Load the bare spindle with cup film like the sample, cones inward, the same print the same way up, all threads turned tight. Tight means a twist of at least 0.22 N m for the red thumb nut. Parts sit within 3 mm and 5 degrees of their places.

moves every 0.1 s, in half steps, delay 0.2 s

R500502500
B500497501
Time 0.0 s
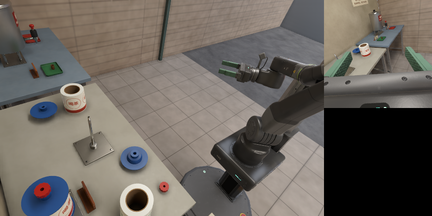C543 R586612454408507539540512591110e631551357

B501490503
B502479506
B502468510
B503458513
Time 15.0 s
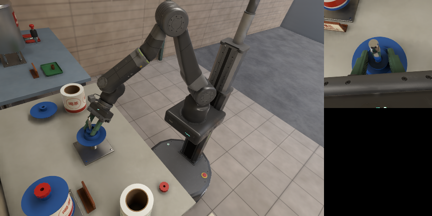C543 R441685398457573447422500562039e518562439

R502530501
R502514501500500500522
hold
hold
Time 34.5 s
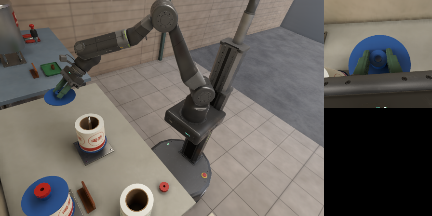C543 R405653425444564448432500573032e516562452

R555452471498490499500
R539466480500492500500
R521482489
hold
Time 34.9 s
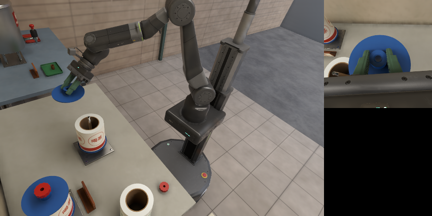C543 R416643419448564444427500568032e526556452

hold
hold
R521500484
R542502467
R562502448
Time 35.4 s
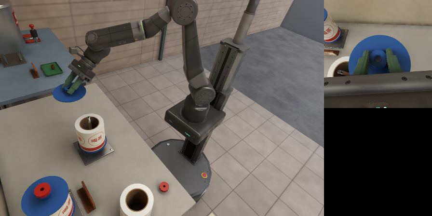C543 R418642418448564443426500567032e529554451

R574504438498500499500
R579502435
R573504440
R551516459
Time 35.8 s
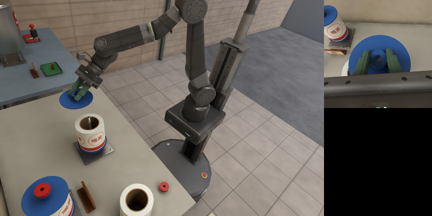C543 R431643406448564443426501568032e539550448

R529526479
R511530493
R505530498
R502536501
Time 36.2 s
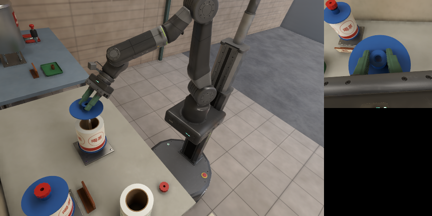C543 R441646398448564443426501568032e542550446

R502544501
R502554501
R502562501
R502556501
